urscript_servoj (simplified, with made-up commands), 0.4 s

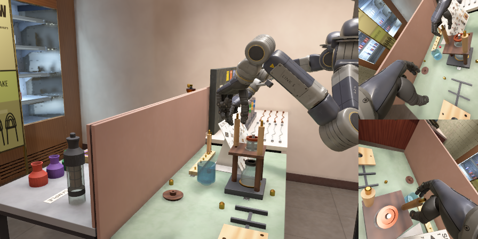R joints 20 78 -93 100 52 -62 47, 455 58 300, -1 0 -100, 76 65 -1, 48, tips 15 16 124, 24 78 125, 6 78 125, -10 41 60, -22 40 55. L joints 78 55 -48 100 79 -101 -34, 419 369 383, 0 0 -100, -77 64 0, 72, tips 16 -3 124, 24 -90 126, 7 -90 125, -10 -40 66, -21 -39 59. Torso joints 670. Base. Camera 263 1254 559, 35 -91 -21, -93 -36 1
right: servoj([0.3451, 1.3631, -1.6262, 1.7486, 0.9069, -1.0758, 0.8224])
right: rq_move(129)
right: set_thumb([0.015, 0.016, 0.124])
right: set_index([0.024, 0.078, 0.125])
right: set_middle([0.006, 0.078, 0.125])
right: set_ring([-0.010, 0.041, 0.060])
right: set_little([-0.022, 0.040, 0.055])
left: servoj([1.3565, 0.9672, -0.8328, 1.7442, 1.3740, -1.7634, -0.5873])
left: rq_move(64)
left: set_thumb([0.016, -0.003, 0.124])
left: set_index([0.024, -0.090, 0.126])
left: set_middle([0.007, -0.090, 0.125])
left: set_ring([-0.010, -0.040, 0.066])
left: set_little([-0.021, -0.039, 0.059])
set_torso([0.670])
set_base([0.000, 0.000, 0.0000])

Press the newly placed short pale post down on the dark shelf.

right: servoj([0.3424, 1.3763, -1.6103, 1.7537, 0.9237, -1.0899, 0.8197])
right: rq_move(120)
right: set_thumb([0.015, 0.014, 0.124])
right: set_index([0.024, 0.080, 0.125])
right: set_middle([0.006, 0.080, 0.125])
right: set_ring([-0.010, 0.042, 0.064])
right: set_little([-0.022, 0.040, 0.058])
left: rq_move(65)
left: set_thumb([0.016, -0.004, 0.124])
left: set_little([-0.021, -0.040, 0.059])
set_base([0.000, 0.000, -0.0003])
